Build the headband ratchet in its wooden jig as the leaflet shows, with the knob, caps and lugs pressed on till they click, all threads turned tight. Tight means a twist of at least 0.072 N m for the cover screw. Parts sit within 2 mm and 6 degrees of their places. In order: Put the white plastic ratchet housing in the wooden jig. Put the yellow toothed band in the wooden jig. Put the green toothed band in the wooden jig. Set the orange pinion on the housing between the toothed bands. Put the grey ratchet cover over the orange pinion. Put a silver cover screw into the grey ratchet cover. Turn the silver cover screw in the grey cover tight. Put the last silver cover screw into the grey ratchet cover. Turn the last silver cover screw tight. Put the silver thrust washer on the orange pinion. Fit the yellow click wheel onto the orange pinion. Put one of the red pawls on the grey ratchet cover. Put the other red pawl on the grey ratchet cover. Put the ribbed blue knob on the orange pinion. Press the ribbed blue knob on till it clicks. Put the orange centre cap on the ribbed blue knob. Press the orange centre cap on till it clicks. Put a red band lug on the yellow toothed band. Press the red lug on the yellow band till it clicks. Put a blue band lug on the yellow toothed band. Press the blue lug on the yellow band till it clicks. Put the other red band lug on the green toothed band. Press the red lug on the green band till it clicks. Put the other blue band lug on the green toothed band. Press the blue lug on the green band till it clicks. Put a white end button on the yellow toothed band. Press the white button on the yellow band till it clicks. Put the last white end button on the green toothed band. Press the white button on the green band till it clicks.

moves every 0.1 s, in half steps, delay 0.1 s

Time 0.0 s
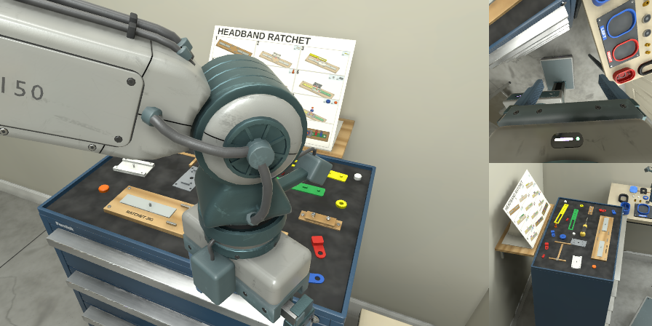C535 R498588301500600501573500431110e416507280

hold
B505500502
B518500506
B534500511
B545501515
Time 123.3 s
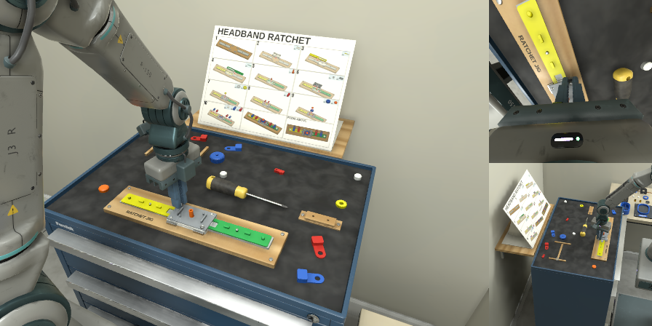C535 R463630394500600501575499566008e442510335

R505500502500620500500
R505500502500618500500
R504500500500612500500
R506500499500602500500
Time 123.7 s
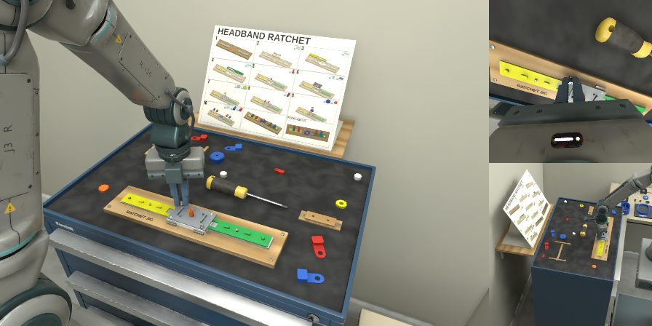C535 R464630395500600501599500484008e440511336

R504500498500568500500
R502500499500532500500
hold
hold
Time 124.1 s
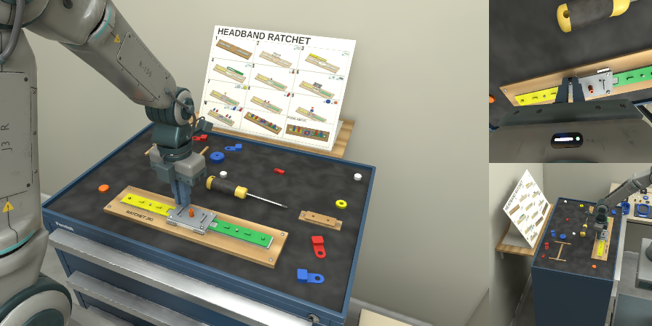C535 R465630395500600500584500445007e440511337

R498500501500452500510
R496500500500404500506
R496500497500386500500
R496500497500386500500
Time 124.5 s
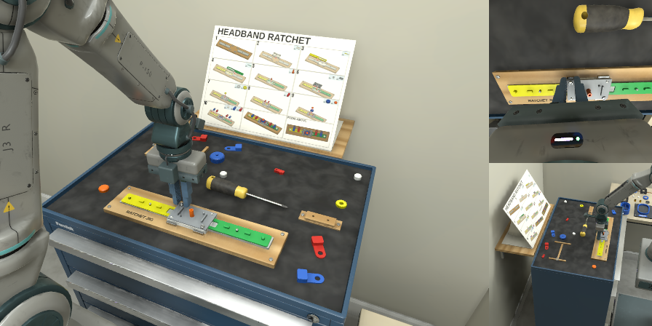C535 R464630395500600501599500488013e441510336

R496500497500392500500
R498500496500406500487
R499500498
R502500499500498500500
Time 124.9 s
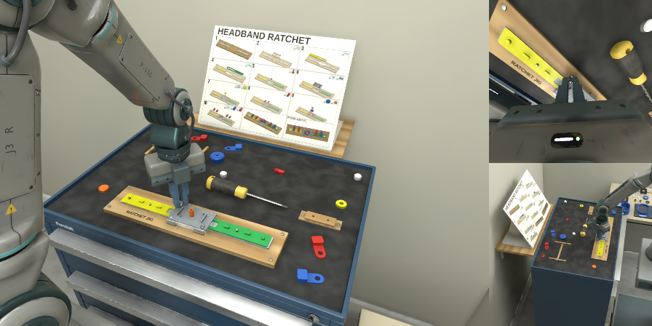C535 R463630394500600501582499557007e442510334

R503500501500538500500
R503500501500562500500
R502500499500570500500
R500500500500566500500
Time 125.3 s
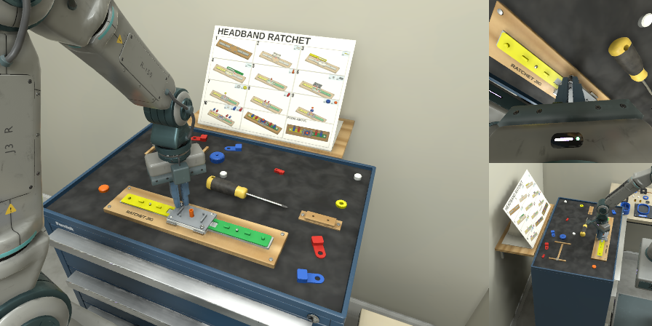C535 R464630394500600501594499535007e442510335

R501500502500554500500
R500500500500542500500
R500500500500530500500
R502500499500520500500
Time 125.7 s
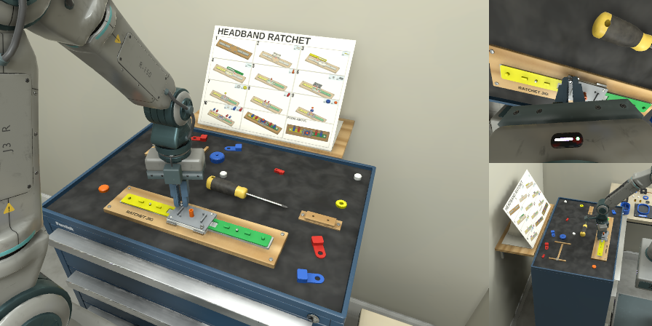C535 R464630394500600501600500495007e440510335

R500500500500512500500
R500500500500508500500
R500500500500506500500
hold
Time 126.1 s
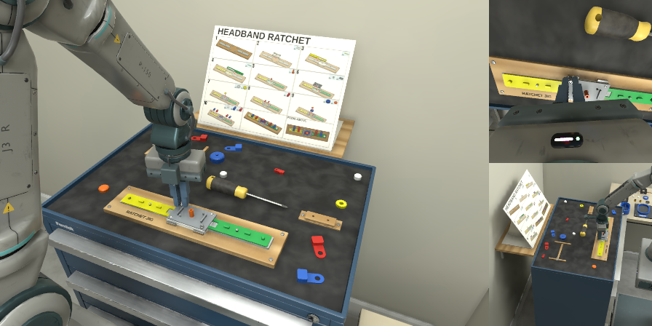C535 R464630394500600501599500483007e440510336

R500500500500502500500
hold
hold
R500500500500500500510
R500500500500500500506
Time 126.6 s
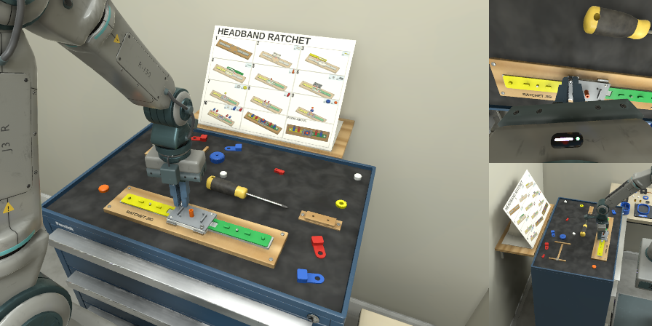C535 R464630394500600501598500482007e440510336

hold
hold
R498490505
R495472513500502500500
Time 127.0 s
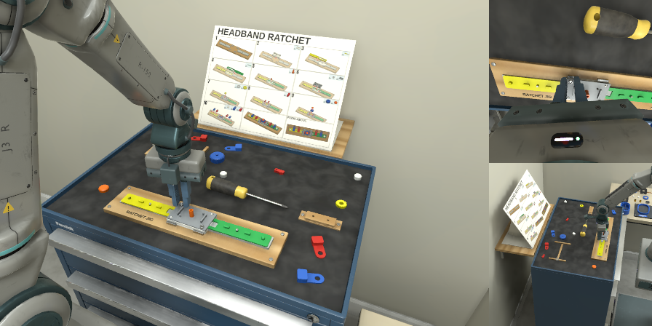C535 R464630394500600501598500482013e440510335

R484468536500504500500
R471482568500506500500e510510529
R462496592500508500500
R460500602500510500500
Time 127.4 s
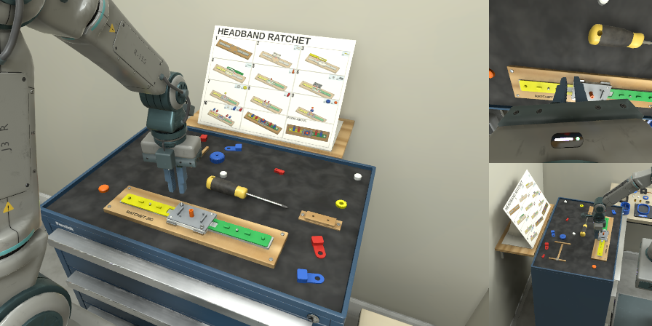C535 R460625402501600501598500480013e440511337

R456500601500508500520
R455500600500508500500
R458500601502508499500
R458500601503510501500
